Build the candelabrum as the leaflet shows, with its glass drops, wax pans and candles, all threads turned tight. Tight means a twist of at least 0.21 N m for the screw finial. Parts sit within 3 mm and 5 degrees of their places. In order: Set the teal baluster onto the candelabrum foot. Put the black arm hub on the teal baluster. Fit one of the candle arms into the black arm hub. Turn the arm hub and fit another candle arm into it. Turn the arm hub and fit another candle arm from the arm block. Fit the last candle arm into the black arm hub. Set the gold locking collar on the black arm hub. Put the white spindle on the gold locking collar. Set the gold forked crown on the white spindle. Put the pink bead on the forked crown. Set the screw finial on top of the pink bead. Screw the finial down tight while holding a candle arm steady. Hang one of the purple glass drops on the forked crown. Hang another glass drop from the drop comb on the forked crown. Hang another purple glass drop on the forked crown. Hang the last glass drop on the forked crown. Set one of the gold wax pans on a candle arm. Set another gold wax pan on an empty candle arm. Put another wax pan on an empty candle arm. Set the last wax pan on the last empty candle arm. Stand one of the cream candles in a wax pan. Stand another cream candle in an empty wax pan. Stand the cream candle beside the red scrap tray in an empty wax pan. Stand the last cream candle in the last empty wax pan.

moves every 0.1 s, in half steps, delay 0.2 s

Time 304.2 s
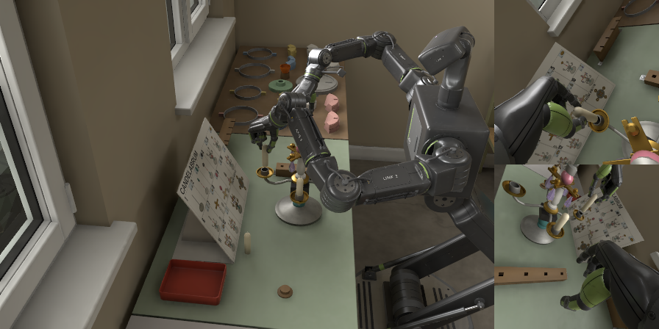C535 R551724642498600494438494421047t515505625i515589626m507543574r490540566l478539560e630681704 L513715581499600500578501437006t515468624i516439625m507455563r490457556l478458550e559697500

hold
hold
L501500498
L501502498
L501504498
L501504498
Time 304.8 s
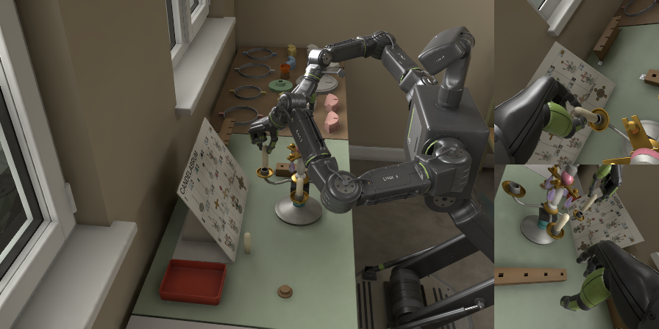C535 R551724641498600494438494421047t515505625i515589626m507543574r490540566l478539560e629680704 L514715581499600500578501437006t515468624i516439625m507455563r490457556l478458550e559698500

L501504498
L501506498
L501508498
L501508498
L502508496
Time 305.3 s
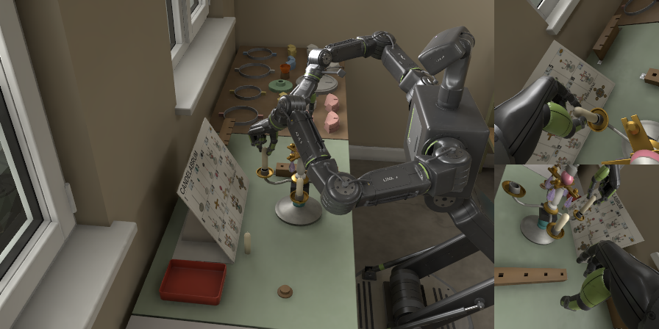C535 R551724641498600494438494421047t515505625i515589626m507543574r490540566l478539560e629680704 L513717581499600500578501437006t515468624i516439625m507455563r490457556l478458550e559699499

L504508497
L504510497
L502510496
L501510498
L501508498
